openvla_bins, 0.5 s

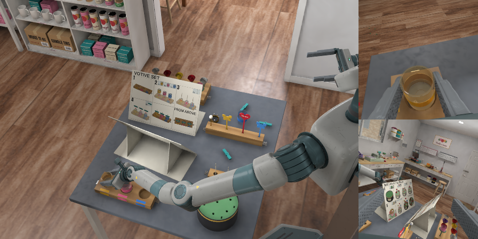R 597 -236 1664, -99 9 11, -2 -86 52, 128. L -366 297 1872, -67 21 72, 41 -70 58, 55. Base. Camera 1634, -6 -66 -75

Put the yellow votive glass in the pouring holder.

128 128 128 128 128 128 255 128 130 131 128 128 128 90 128 128 128
